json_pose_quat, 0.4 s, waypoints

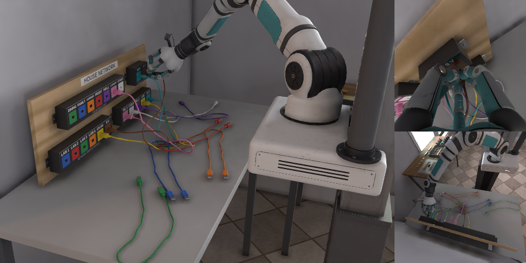R 711 -473 187, 79 0 -61, -61 1 -79, 7, tips 0 -8 140, 8 -2 141, 12 7 143, -11 7 143, -7 -2 140. Base. Camera -2 1071 707, 29 -86 -41, -94 -33 3
{"arm": {"position": [0.711, -0.473, 0.187], "rotation": [0.314, -0.631, 0.637, -0.313], "gripper": 0.007, "thumb": [0.000, -0.008, 0.140], "index": [0.008, -0.002, 0.141], "middle": [0.012, 0.007, 0.143], "ring": [-0.011, 0.007, 0.143], "little": [-0.007, -0.002, 0.140]}, "base": [0.000, 0.000, 0.000]}

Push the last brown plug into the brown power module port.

{"arm": {"position": [0.717, -0.472, 0.187], "rotation": [0.316, -0.628, 0.637, -0.317], "gripper": 0.029, "thumb": [0.000, 0.014, 0.121], "index": [-0.025, 0.008, 0.106], "middle": [-0.015, -0.021, 0.105], "ring": [0.016, -0.022, 0.104], "little": [0.026, 0.008, 0.106]}}
